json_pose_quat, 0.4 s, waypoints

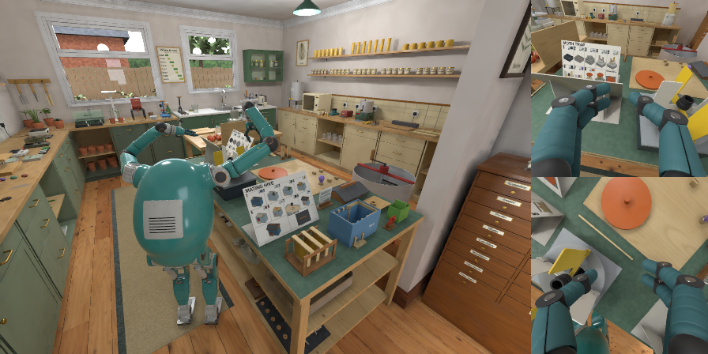R 404 -436 374, 25 -14 -96, -32 -95 5, 62, tips 0 -40 145, 12 39 146, -12 39 147. L 537 -1 389, 57 -74 -36, -79 -61 0, 25, tips 0 21 146, 12 -20 147, -12 -20 147. Base. Camera -1069 -433 792, 90 -4 -43, -5 -100 -1
{"right": {"position": [0.404, -0.436, 0.374], "rotation": [0.049, 0.977, -0.158, 0.135], "gripper": 0.062, "thumb": [0.000, -0.040, 0.145], "index": [0.012, 0.039, 0.146], "middle": [-0.012, 0.039, 0.147]}, "left": {"position": [0.537, -0.001, 0.389], "rotation": [0.251, 0.740, -0.364, 0.507], "gripper": 0.025, "thumb": [0.000, 0.021, 0.146], "index": [0.012, -0.020, 0.147], "middle": [-0.012, -0.020, 0.147]}, "base": [0.000, 0.000, 0.000]}

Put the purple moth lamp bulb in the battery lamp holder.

{"right": {"position": [0.424, -0.592, 0.326], "rotation": [0.090, 0.945, -0.244, 0.197], "middle": [-0.012, 0.038, 0.147]}, "left": {"gripper": 0.024, "thumb": [0.000, 0.022, 0.145], "index": [0.012, -0.020, 0.146], "middle": [-0.012, -0.021, 0.147]}}
